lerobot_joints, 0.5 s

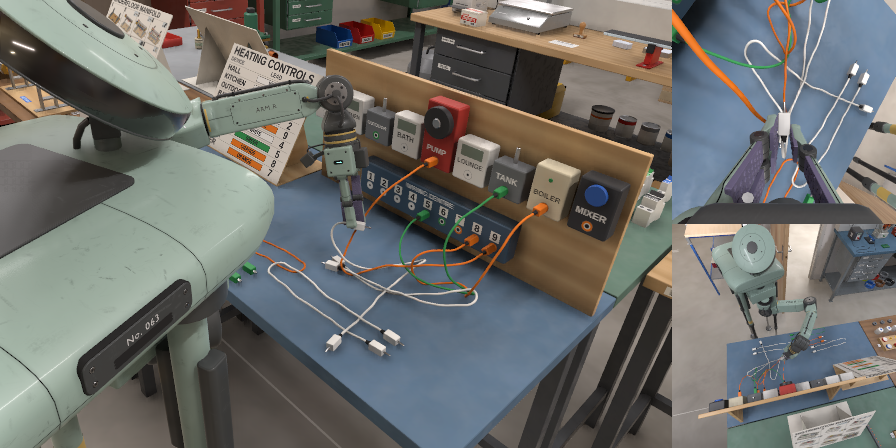R joints -53 109 74 101 -130 -93 21, 654 -86 968, -16 -30 -94, -95 -20 23, 14. Torso joints 571. Base. Camera -258 -466 1558, 78 35 -52, 44 -90 5
{"j1.pos": -52.7, "j2.pos": 108.7, "j3.pos": 73.7, "j4.pos": 101.0, "j5.pos": -130.0, "j6.pos": -92.6, "j7.pos": 21.0, "grip.pos": 12, "t1.pos": 570.8, "forward.pos": 0.0, "left.pos": 0.0, "turn_left.pos": 0.0}

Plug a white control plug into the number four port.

{"j1.pos": -49.7, "j2.pos": 108.1, "j3.pos": 77.8, "j4.pos": 94.3, "j5.pos": -123.4, "j6.pos": -81.7, "j7.pos": -13.0, "grip.pos": 0, "t1.pos": 571.3, "forward.pos": 0.1, "left.pos": -0.1, "turn_left.pos": 0.0}
